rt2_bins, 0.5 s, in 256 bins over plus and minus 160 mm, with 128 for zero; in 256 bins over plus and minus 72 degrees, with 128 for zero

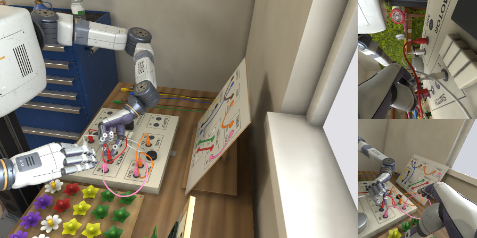R 463 -207 187, 4 56 -83, 67 60 44, 96, tips 15 -12 123, 21 106 124, 4 106 125, -13 107 122, -28 104 102. L 445 -31 68, 22 -74 -63, 94 34 -7, 0, tips 14 -35 124, 16 -55 125, 7 -45 63, -10 -43 56, -22 -41 51. Base. Camera 850 -546 661, -26 76 -60, 94 34 2

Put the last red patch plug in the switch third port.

0 128 128 128 128 128 128 0 128 128 128 128 128 128 128 128 128 128 128 128 128 128 128 128 128 126 128 128 128 255 128 128 128 128 128 128 128 128 128 128 128 128 128 128 128 128 128 128
